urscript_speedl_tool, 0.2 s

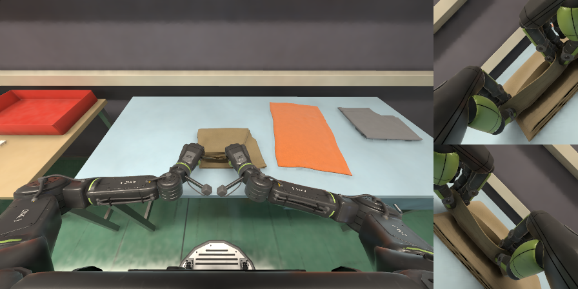R 51 492 368, -10 81 58, -32 -58 75, 0, tips 17 35 123, 21 47 125, 4 46 125, -12 47 122, -28 49 109. L -67 491 370, 9 81 57, -31 57 -76, 0, tips 17 -36 123, 22 -49 125, 4 -46 125, -13 -48 122, -28 -49 110. Base. Head 0 49. Camera 1377, 0 75 66, 100 0 0

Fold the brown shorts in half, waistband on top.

speedl(in_tool([0.007, -0.021, -0.001, -0.10, -0.06, 0.02]), a=5) # right
rq_move(255) # right
set_thumb([0.000, 0.000, 0.000]) # right
set_index([0.000, 0.000, 0.000]) # right
set_middle([0.000, 0.000, 0.000]) # right
set_ring([0.000, 0.000, 0.000]) # right
set_little([0.000, 0.000, 0.000]) # right
speedl(in_tool([0.007, 0.018, -0.002, 0.10, -0.06, 0.05]), a=5) # left
rq_move(255) # left
set_thumb([0.000, 0.000, 0.000]) # left
set_index([0.000, 0.000, 0.000]) # left
set_middle([0.000, 0.000, 0.000]) # left
set_ring([0.000, 0.000, 0.000]) # left
set_little([0.000, 0.000, 0.000]) # left
set_base([0.000, 0.000, 0.00])
set_head([0.00, 0.00])
